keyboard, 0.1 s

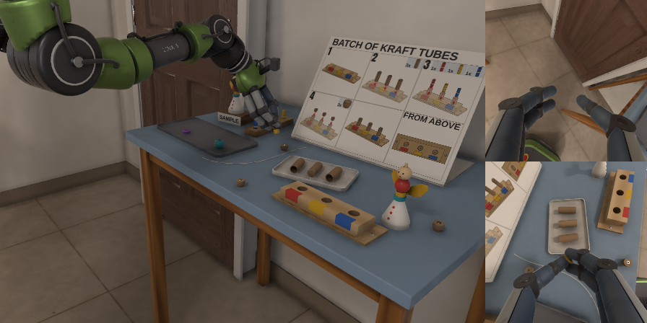R 77 284 895, 48 84 -25, -47 0 -88, 0, tips 0 -4 144, 12 7 147, -12 5 145. L -517 276 1207, 20 81 54, 97 -25 2, 30, tips 0 24 146, 12 -23 146, -12 -23 147. Base. Camera 1185, 1 39 92, 100 -2 0

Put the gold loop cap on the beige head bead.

R> d14 r5 s18 e2
